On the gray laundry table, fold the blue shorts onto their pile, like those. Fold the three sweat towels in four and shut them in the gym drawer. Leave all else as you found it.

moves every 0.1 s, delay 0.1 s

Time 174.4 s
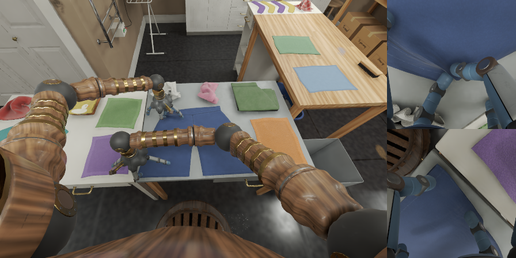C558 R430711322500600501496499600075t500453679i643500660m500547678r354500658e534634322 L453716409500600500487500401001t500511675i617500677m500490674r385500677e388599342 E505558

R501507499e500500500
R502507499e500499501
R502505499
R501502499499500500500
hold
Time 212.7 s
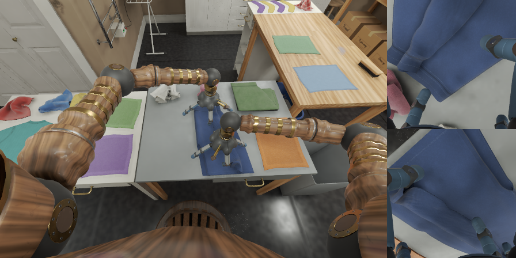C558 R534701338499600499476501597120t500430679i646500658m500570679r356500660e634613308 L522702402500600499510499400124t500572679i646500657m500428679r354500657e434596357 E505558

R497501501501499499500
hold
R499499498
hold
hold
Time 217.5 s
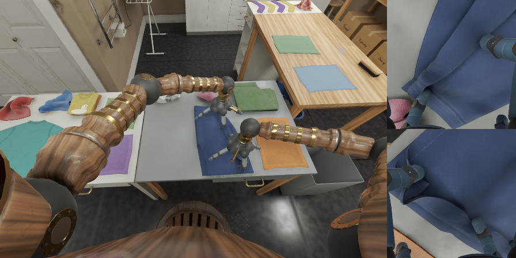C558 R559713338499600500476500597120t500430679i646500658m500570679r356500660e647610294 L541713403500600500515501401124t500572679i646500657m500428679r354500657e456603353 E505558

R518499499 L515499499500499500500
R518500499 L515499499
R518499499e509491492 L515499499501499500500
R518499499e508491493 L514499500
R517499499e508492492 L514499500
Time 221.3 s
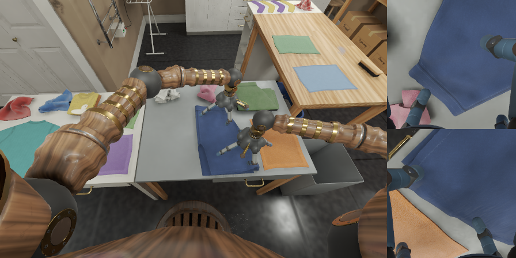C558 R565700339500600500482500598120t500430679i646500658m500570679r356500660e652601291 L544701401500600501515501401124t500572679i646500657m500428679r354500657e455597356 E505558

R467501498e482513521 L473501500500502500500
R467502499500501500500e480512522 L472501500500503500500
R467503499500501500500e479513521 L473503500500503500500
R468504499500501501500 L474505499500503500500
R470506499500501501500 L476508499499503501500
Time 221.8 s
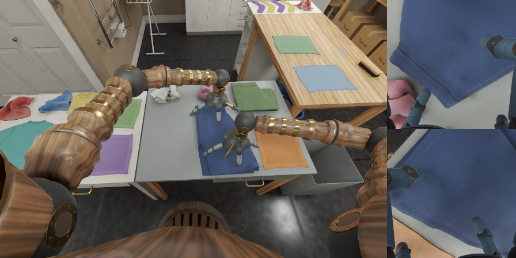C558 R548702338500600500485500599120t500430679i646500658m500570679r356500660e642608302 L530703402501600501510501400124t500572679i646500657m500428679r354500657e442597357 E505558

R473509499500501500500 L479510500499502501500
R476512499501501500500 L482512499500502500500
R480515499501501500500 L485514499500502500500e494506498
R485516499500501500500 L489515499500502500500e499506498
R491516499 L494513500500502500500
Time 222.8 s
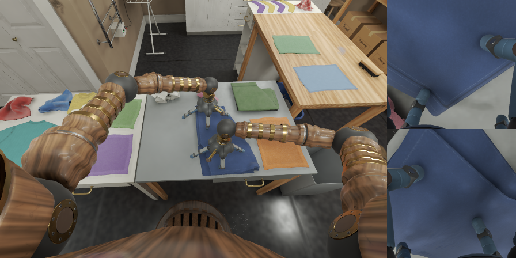C558 R534714338500600500488500599120t500430679i646500658m500570679r356500660e630619308 L520713402500600500504500400125t500572679i646500657m501427679r354500657e436602355 E505558

R492500499500501500500 L494499499
R491500499 L493499499
R491499498500501500500 L493500499
R491499498500502500500 L493500499500500500500m498500500
R491499498 L493499499
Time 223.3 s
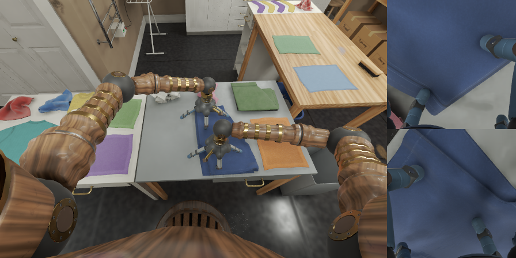C558 R530714338500600500490500599120t500430679i646500658m500570679r356500660e627620309 L518713402500600500504500400125t500572679i646500657m501428679r354500657e433602355 E505558

R491500499500501500500 L494499499m498500500
R492500499 L495499498
R493499498500501500500 L495500498
R494499498 L495500499m498500500
R494500499 L496499499
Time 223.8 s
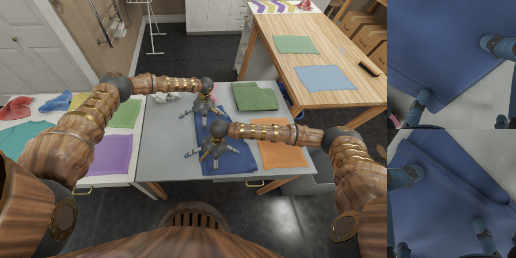C558 R526714338500600500492500600120t500430679i646500658m500570679r356500660e624623310 L515714402500600501504501400125t500572679i646500657m500428679r354500657e431602355 E505558

L497499499
R498499499
hold
Rm501500501
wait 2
Lm499500500
Rm502500500 L500500499m500499500
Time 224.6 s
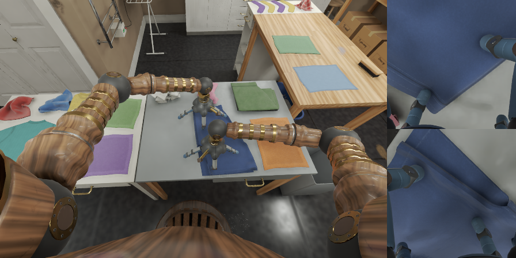C558 R525714338500600500492500600120t500430679i646500658m499570679r356500660e623623311 L514713402500600500504500400124t500572679i646500657m499428679r354500657e430602355 E505558

Lm500499500
Lm500499500
Rm501500499 Lm501500500
hold
R500496499t500506500m500494500r498500498 L499497499t500495500m501506500
R501490499t500511500m500489500 L499493499t500489500m500511500
R504486499t500512500m500488500 L499490499500499500500t500488500m500512500e501494502
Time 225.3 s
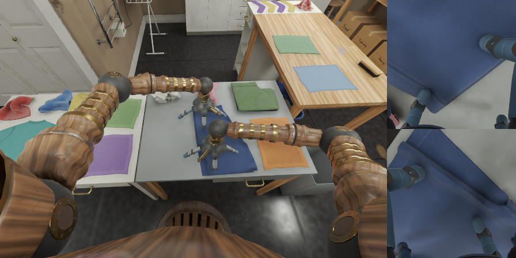C558 R525712338500600500492500600114t500434679i646500658m500567679r357500660e623623311 L514713402500600501504501400120t500570679i646500657m500430679r354500657e430602354 E505558

R506484499500499500500t500512500m500488500r497500497 L498488499500498500500t500488500m500512500
R511486500500498500500t500501500m500498500e510487501 L497487499t500488500m500512500
R517490501t500514496i497500503m500480495r499500499 L496486498500498500500t500494499m500508499r501500501
R521494501500499499500t500503500i501500500m500498500r496500496 L493487495t500481494i496500503m500527492r504500503
R523495502500498499500t500504501m500497501r496500496 L491489492499498500500t500497500i499500500m500503500r499500500
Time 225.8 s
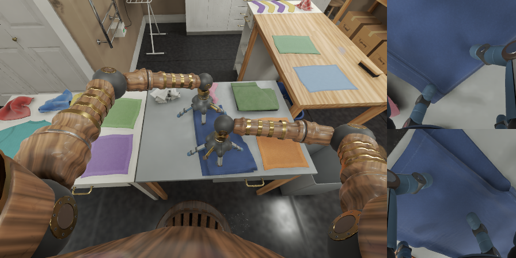C558 R533705338500600500490500599075t500452677i645500659m500546677r359500662e631617309 L512706401500600501507501400077t500549677i645500659m500452677r355500658e426598355 E505558

R524496502500498500500t500509498i498500502m500487497r498500498 L490491490499498500500t500493499i499500500m500508499r501500501
R525496503500498500500t500501500i500500499m500500501r496500496 L490492487500498500500t500506503i503500498m500491504r498500499
R526496503t500498501i500500499e517486490 L492495484500498500500e489497499
R527496503500498500500t500494502i502500498r495500496 L496498482500498500500r495500496e493498499
R528497504500498500500 L498499481500498500500r497500497e496501499
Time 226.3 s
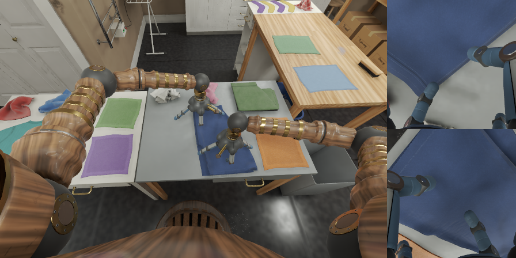C558 R545704340500600500487500599076t500452679i645500658m500548679r359500662e639611303 L508703395500600501511501401077t500548679i646500657m500452679r356500660e419596355 E505558

R528498505500498499500r495500496 L500501479499497500500t500501500e496503498
R528497507500498499500r496500496 L500501480499497500500
R528497508r498500498 L500501480500498500500
R523498513500499500500 L500502480500498500500
R514500520500498500500 L500502480499498500500
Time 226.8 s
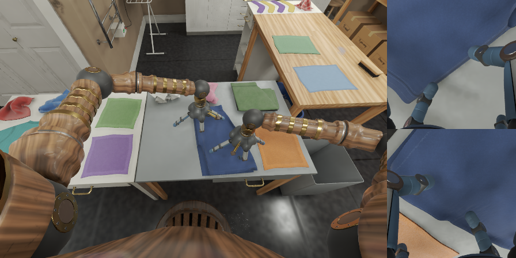C558 R561703344500600500483500599079t500450679i646500657m500549679r354500658e648604296 L509704384500600500516500401079t500550679i646500658m500451679r354500657e415597354 E505558

R506502524500498500500 L500503481499498500500
R502503526500498499500e491497516 L500503482500498500500e499502499
R500503526500498499500e490497517 L500504482500498500500e500502499
R500503525e490499515 L500503483500498500500e500504498
R500504522501499500500 L500504484500498500500e500506498
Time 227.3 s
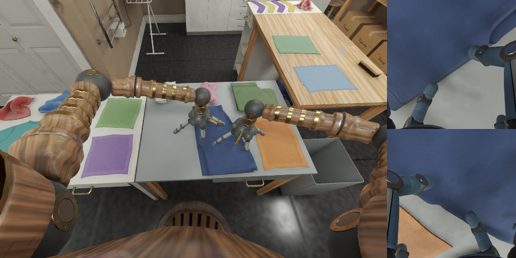C558 R564705358500600500479500598079t500450679i646500657m500549679r354500658e646602300 L509706375500600500520500402079t500550679i646500658m500451679r354500657e414599353 E505558

R500504521501498500500 L500506486500498500500e500507498
R499506518 L500508488e501507498
R499509515501499500500 L500509491499498500500e502507498
R499512511 L500509494
R499513506500499500500 L500509496500499500500
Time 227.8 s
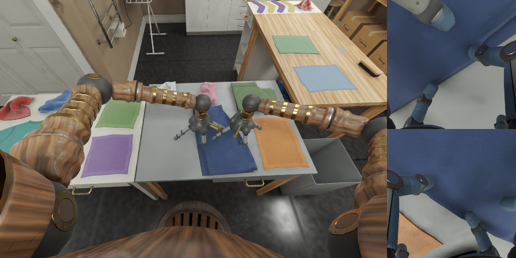C558 R564709369500600500477500597079t500450679i646500657m500549679r354500658e641604306 L510710368500600499524499403079t500550679i646500658m500451679r354500657e414603352 E505558

R499510502 L499507497
hold
hold
R499499499
hold
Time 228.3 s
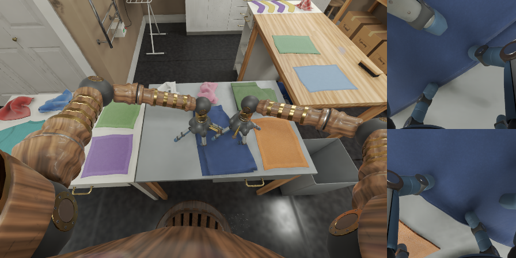C558 R564712370500600500476500597079t500450679i646500657m500549679r354500658e639605307 L510712368500600500524500403079t500550679i646500658m500451679r354500657e414604351 E505558

hold
R499501499 L500501499
R499502499 L500502499
R500503499 L499502499
R500503499 L499501499
R499502499 L499501499
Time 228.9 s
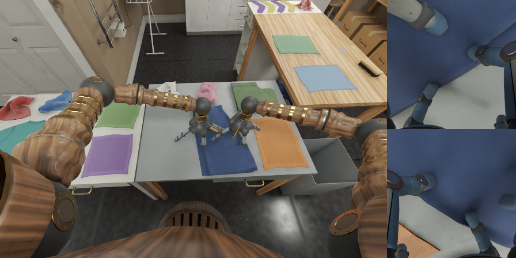C558 R564714370500600500476500597079t500450679i646500657m501549679r354500658e639606307 L510713368500600500524500403079t500550679i646500658m500451679r354500657e414604351 E505558

R499502499m499501500 L499502499
R499503499
hold
Lm500499500
L499501499
R500501499
L499501499
R499502499
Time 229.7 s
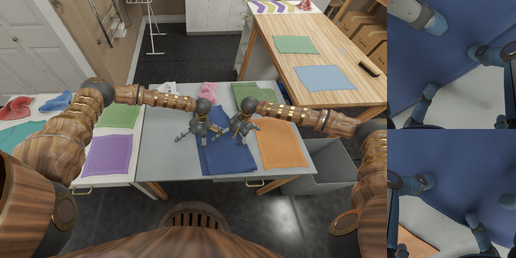C558 R564714370500600500476500597079t500450679i646500657m500549679r354500658e639606307 L510714368500600500524500403079t500550679i646500658m500451679r354500657e415605351 E505558

L499501499
Rm499502501
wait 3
L499502499
hold
Rt500505500m499496501 Lt500495500m500504500
Rm500496500 L499501499
Rt500505500m500495500 Lt500495500
Rt500505500m500494500 Lt500495500m500504500
Rt500505500 L499502499t500495500m500504500
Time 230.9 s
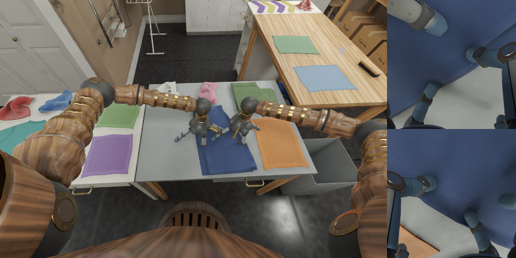C558 R564714370500600500476500597071t500455679i646500657m500546679r354500658e639606307 L510714368500600500524500403071t500545679i646500658m500454678r354500657e415605351 E505558

Rt500506500m500495500 Lt500495500m500504500
Rt500506500m500494500 Lt500495500m500504500
Rt500506500 Lt500495500m500504500
Rt500506500m500494500 Lt500495500m500504500
Rt500506500m500494500 L499501499t500495500m500504500
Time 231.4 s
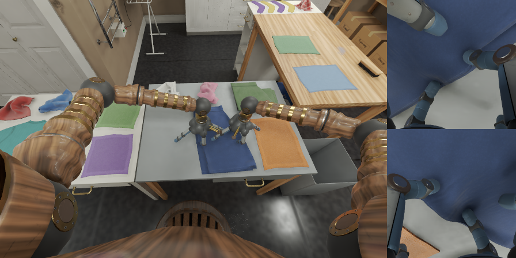C558 R564714370500600500476500597058t500462679i646500657m500540679r354500658e639606307 L510714368500600499524500403061t500538679i646500658m500457679r354500657e415605351 E505558

Rt500506500m500494500 Lt500494500m500505500
Rt500506499m500494499 Lt500494500m500505500
Rt500506499m500494499 L499502499t500494500m500505500
Rt500506500m500494500 Lt500494500m500505500
Rt500505500 Lt500494499m500505500
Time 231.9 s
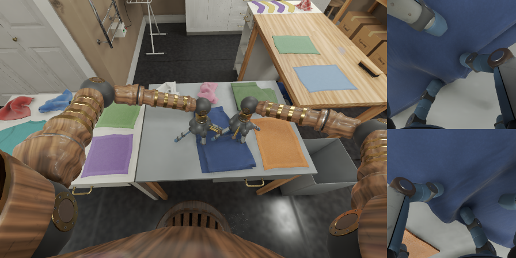C558 R564714370500600500476500597043t500471679i646500657m500534679r354500658e639607307 L510714368500600499524500403049t500531680i646500658m500462679r354500657e414605351 E505558

R500502499t500505500m500495500 Lt500493499m500506500
Rt500505500m500494500 Lt500494499m500506499
Rt500505500m499494500 L499501499t500495500m500506500
Rt500505500m499494500 Lt500495500m500506500
Rt500505500m499493499 L499502499t500495500m499506500
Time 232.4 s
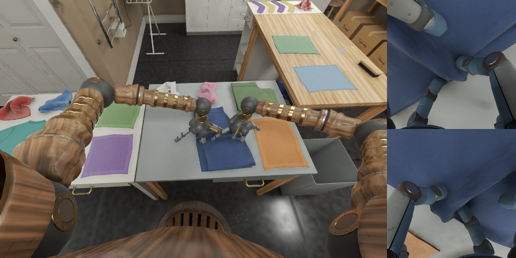C558 R564714370500600500476500597031t500477679i646500657m501528680r354500658e639606307 L510714368500600500524500403037t500524679i646500658m501467679r354500657e415605351 E505558

Rt500505500m499493499 Lt500494499m499507499
Rt500505500m500494500 Lt500494499m499507499
Rt500505500m500494500 Lt500494500m500506500
Rt500505500m500494500 L499501499t500495500m500506500
Rt500506499m500493499 Lt500500499m500504499
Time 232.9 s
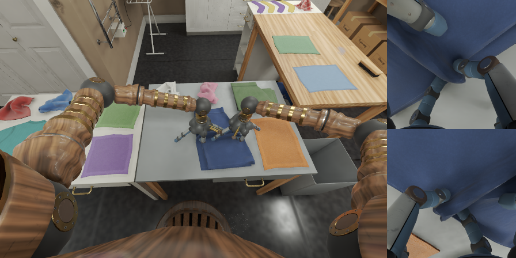C558 R564714370500600500476500597015t500485679i646500657m501520680r354500658e639606307 L510714368500600500524500403022t500516680i646500658m500474680r354500657e415605351 E505558

Rt500506499m499493499 Lt500487493i498500502m500520490r503500503
Rt500512493i497500503m499482490r503500503 Lt500476484i495500505m499536477r507500506
Rt500524484i493500506m499466476r507500506 Lt500469478i492500507m499543467r507500506
Rt500531476i493500506m499456463r507500506 L499501499t500475481i492500507m499535472r508500506
Ri492500506m499457465r508500506 Li492500506r508500506
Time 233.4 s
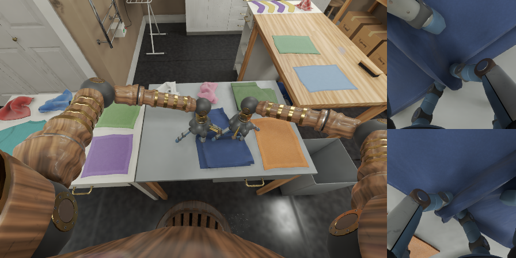C558 R564714370500600500476500597004t500491678i642500661m501514678r358500661e639607307 L510714368500600500524500403003t500508675i640500663m502485675r360500663e415605351 E505558

Rt500529478i492500506r508500506 Li492500506r508500506
R499502499i492500506r508500506 L498501500i493500505r508500505
Ri492500505r508500505 Li493500505r508500505
R500502499i492500505m499458466r508500505 L499502499i496500503r508500505
R500503499i492500505r507500504 Li498500501r508500505
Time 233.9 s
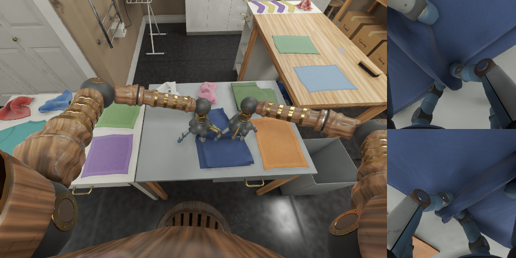C558 R564714370500600500476500597003t500491677i630500670m501514678r371500670e639607307 L510714368500600500524500403003t500508675i630500671m502485675r372500671e414605351 E505558

Ri492500505r508500504 Lr508500504
Ri492500504 L499502500i501500499r505500502
Rr506500503 Lr503500501
Ri496500502r506500503 Lm498534473r504500501
Ri496500502 L499503499
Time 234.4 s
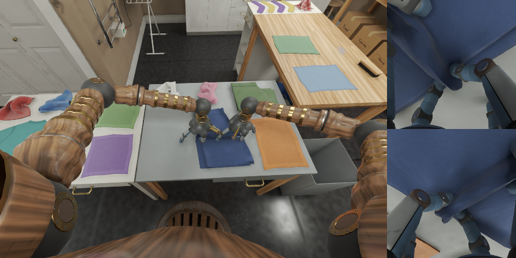C558 R564714370500600500476500597003t500491677i619500676m501514678r381500676e639607307 L510714368500600500524500403003t500508675i625500674m502485675r382500676e415606351 E505558

hold
L498502500
hold
hold
R499502499
hold
hold
R500503499
hold
R500502499
L499503499
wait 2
L499502500
R499503499
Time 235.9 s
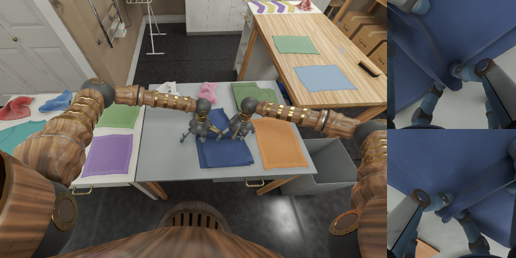C558 R564714370500600500476500597003t500491677i617500677m501514678r384500677e639607307 L510714368500600500524500403003t500508675i625500674m502485675r385500677e415606351 E505558

hold
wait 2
R500496499 L498496499
R499490499 L498489499
R499484499 L499484500t500476482
R499480498 L499481499
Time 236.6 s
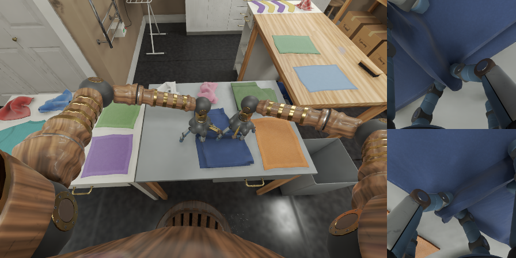C558 R564712370500600500476500597003t500491677i616500677m501514678r384500677e639606306 L510712368500600500524500403003t500508675i625500674m502486674r385500677e414605351 E505558

R499478498 L499479499e497488503
R500477499 L499477498e498487504
R499476500 L499476499e498487504
R499476499 L499475499e497488503
R499473499 L499474500e497487503
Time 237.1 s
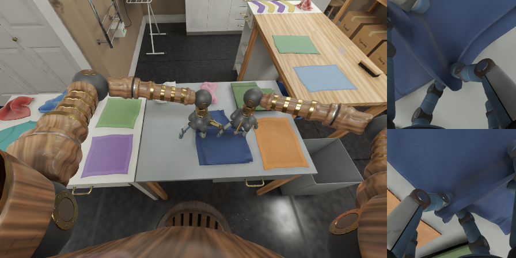C558 R564698370500600500476500597003t500491677i616500677m501514678r384500677e642599307 L510698368500600500524500403003t500508675i624500674m502486674r385500677e411597353 E505558

R499472499 L499472499e497487503
R499471499 L499471499e497486503
R499471500501500500500 L499471500501500500500e498483504
R499471499503499500500e507483499 L499470500503499501500
R500470500506499501500 L499470499505500501500
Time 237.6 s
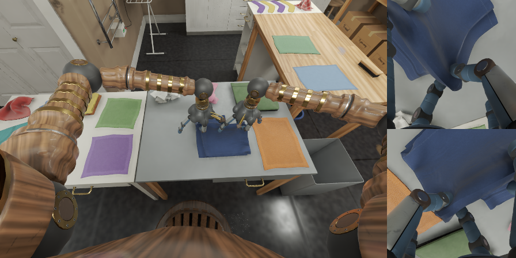C558 R564683370500600503476497597003t500491677i616500677m501514678r384500677e646590306 L510683368499600502525502403003t500508675i624500674m502486674r385500677e409588354 E505558

R500469499507500502500 L499470499507500502500
R499469499506500502500 L499470500507500502500
R499470499506500501500 L500470499506500502500e503481504
R499471500506500501500 L499471500506500502500e503479504
R499472500506500502500m499458465 L499471500507500502500e505479504
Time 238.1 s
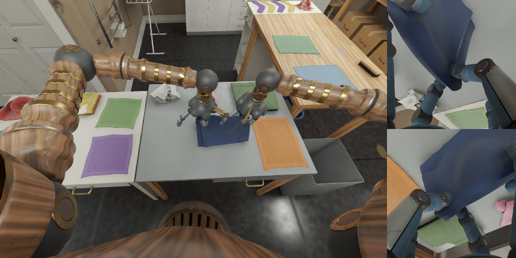C558 R564668370497599514475486596003t500492677i616500677m501514678r384500677e650585302 L509668369497599513524513404003t500508675i624500674m502485675r385500677e409580356 E505558

R499472500506500502500e507488493 L499472500506500501500e504481503
R499473500506500501500 L499473500506500501500
R499474500506500501500 L499474500506499502500
R499476500505500501500 L498476500505500502500
R499477500505500501500 L499478499505500501500
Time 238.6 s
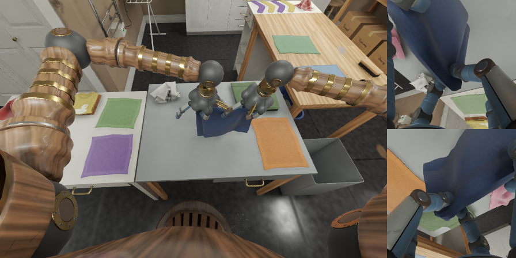C558 R564653371494597525476475594003t500492677i616500677m501514678r384500677e655579297 L509653370494597524524525406003t500508675i624500674m502485675r385500677e411569358 E505558

R498479500504499501500e502498497 L499479500505500501500e504484501
R499480500504500501500e504493495 L499481500504500501500e505483500
R499482499504500501500e503490496 L499482500504500501500e504489500
R499485500504500501500e504493495 L498485499504500501500e503491500
R498491499 L498491499
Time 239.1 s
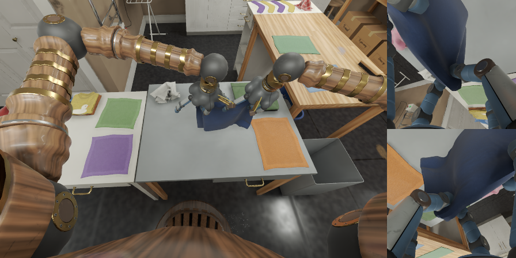C558 R564643372492594532476467591003t500492677i616500677m501514678r384500677e657574294 L509643370492594532524533409003t500508675i624500674m502485675r385500677e412561358 E505558

R499496499
hold
hold
hold
hold
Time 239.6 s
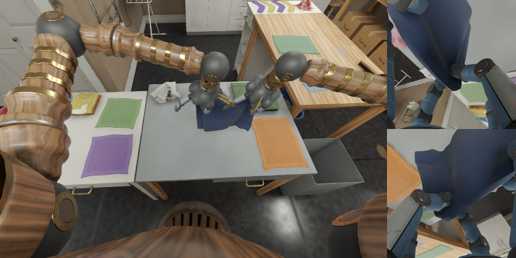C558 R564642372492594533476466591003t500492677i616500677m501514678r384500677e658574293 L509642371492594533523534409003t500508675i624500674m502485675r385500677e412559358 E505558

hold
R498498498 L498499498
hold
hold
hold
